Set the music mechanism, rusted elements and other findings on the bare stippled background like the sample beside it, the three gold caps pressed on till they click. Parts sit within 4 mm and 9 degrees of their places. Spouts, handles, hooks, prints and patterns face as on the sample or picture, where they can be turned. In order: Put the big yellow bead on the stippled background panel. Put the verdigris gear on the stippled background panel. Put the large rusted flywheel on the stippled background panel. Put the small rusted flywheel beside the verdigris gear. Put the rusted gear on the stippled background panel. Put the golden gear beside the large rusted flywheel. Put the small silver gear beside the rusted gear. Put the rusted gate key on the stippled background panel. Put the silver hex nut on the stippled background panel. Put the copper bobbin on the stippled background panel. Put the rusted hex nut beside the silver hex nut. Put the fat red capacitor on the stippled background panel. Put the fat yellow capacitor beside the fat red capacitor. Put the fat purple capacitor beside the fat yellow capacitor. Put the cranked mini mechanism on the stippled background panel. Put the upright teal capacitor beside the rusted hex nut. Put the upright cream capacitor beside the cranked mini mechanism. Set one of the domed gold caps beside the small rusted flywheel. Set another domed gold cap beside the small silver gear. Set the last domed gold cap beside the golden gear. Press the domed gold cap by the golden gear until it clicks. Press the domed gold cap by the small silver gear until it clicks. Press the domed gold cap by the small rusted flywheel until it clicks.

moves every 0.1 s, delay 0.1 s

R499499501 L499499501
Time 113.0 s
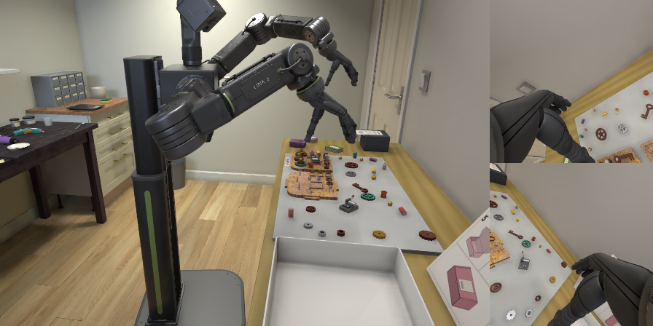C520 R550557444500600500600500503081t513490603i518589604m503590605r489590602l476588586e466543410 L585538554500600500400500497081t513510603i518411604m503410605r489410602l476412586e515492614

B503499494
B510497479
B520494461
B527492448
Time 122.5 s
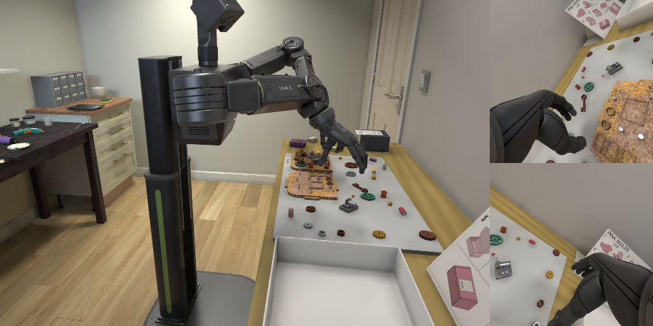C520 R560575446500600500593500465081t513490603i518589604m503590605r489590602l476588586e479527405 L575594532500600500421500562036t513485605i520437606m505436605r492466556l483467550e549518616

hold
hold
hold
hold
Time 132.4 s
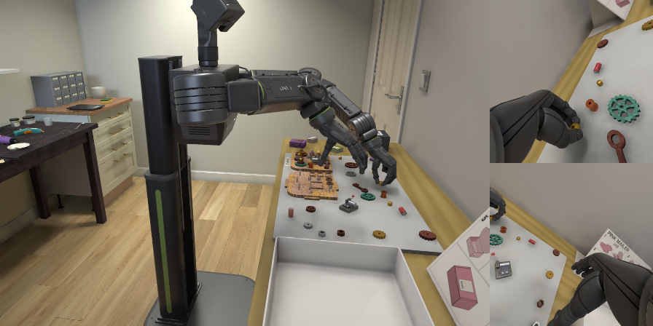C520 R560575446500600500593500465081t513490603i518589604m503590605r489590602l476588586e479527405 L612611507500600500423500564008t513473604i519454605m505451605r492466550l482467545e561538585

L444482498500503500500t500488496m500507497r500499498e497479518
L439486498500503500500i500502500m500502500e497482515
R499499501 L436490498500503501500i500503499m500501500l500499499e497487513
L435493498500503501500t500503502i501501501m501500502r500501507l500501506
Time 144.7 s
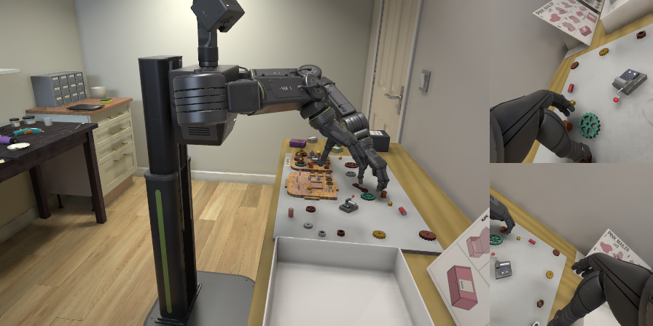C520 R560575446500600500593500465081t513490603i518589604m503590605r489590602l476588586e479527405 L601611497500600499441500581056t512495605i520426605m506426606r492466555l482467550e561538581

L498500501
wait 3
L498500501
hold
hold
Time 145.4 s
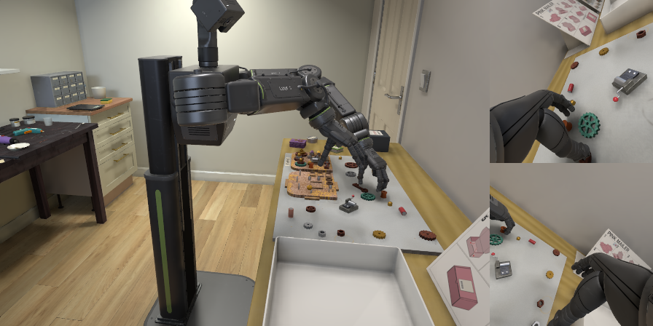C520 R560575446500600500593500465081t513490603i518589604m503590605r489590602l476588586e479527405 L601611497500600499441500581056t512495605i520426605m506426606r492466555l482467550e561539581

L499500501
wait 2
L497502498
L496506494
L495511493
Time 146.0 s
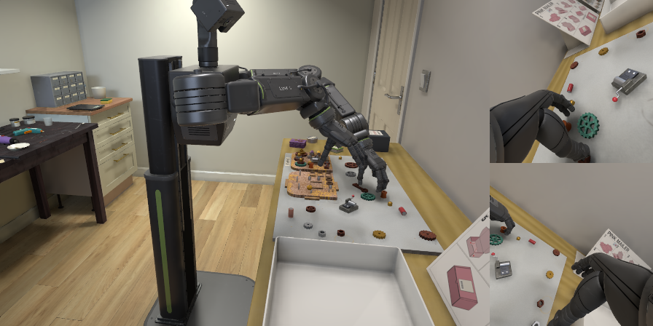C520 R560575446500600500593500465081t513490603i518589604m503590605r489590602l476588586e479527405 L600612496500600499441500581056t512495605i520426605m506426606r492466555l482467550e561539580

L496514494
L497514497
L498511499500500500500
L498508501
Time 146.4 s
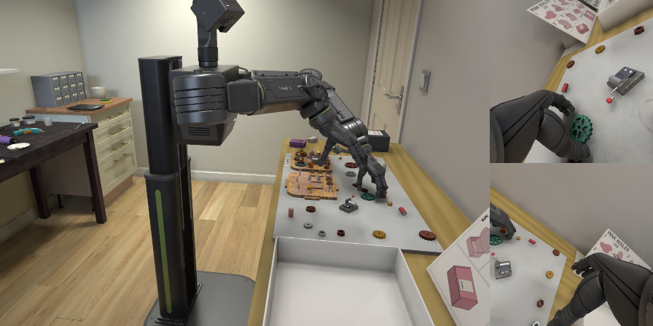C520 R560575445500600500593500464081t513490603i518589604m503590605r489590602l476588586e479527405 L599617494500600500441500581056t512495605i520426605m506426606r492466555l482467550e560542578

L499505501
L499503501
hold
hold
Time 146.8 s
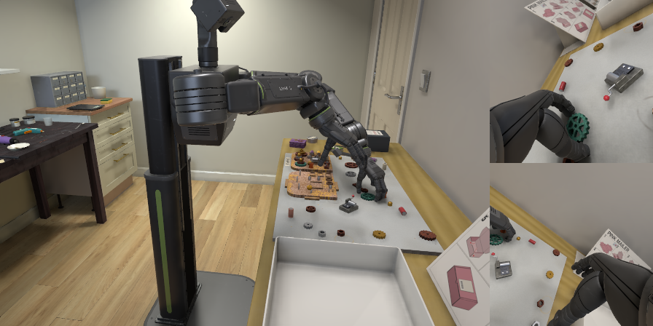C520 R560575446500600500593500465081t513490603i518589604m503590605r489590602l476588586e479527405 L599618494500600500441500581056t512495605i520426605m506427605r492466555l482467550e560543577

L499501501m500499500
L499502501
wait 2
Lt500496500i500505500m500505500
hold
Li500505500
Li500505500
Lt500496500i500505500m500505500
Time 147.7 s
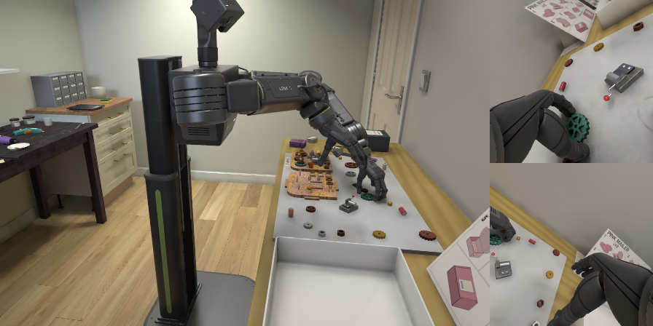C520 R560575446500600500593500465081t513490603i518589604m503590605r489590602l476588586e479527405 L599618494500600499441500581053t512495605i520431605m506428605r492466555l482467550e560544577

Li500505500m500502500
Li500505500m499500500
Lt500496500i500505500
Li500505500
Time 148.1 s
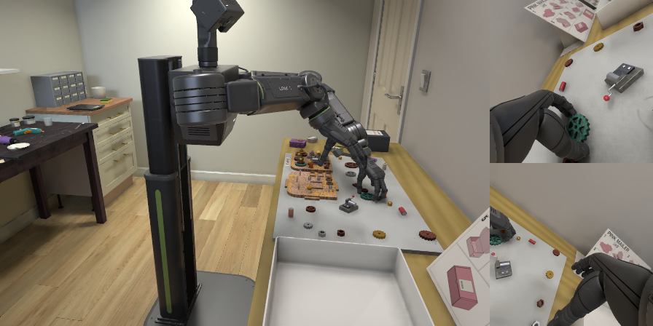C520 R560575446500600500593500465081t513490603i518589604m503590605r489590602l476588586e479527405 L599618494500600499441500581049t512494605i520436605m505428605r492466555l482467550e560544577

Lt500495500
Li500506500m501500500
Lt500495500
Li500507500
Lt500499500i499503499m500501500
Lt501495500i499506499m500503500r500500499l500500499
